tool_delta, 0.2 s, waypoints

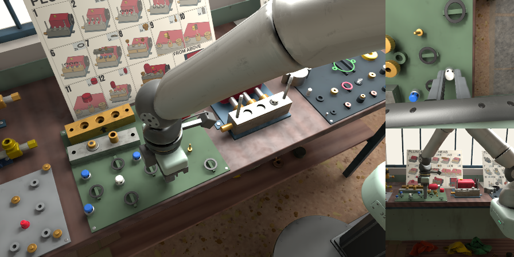R -46 596 324, 0 100 0, 45 0 -89, 16. Camera 621, 1 80 60, 100 -1 0

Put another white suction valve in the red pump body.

R527491460500500501498
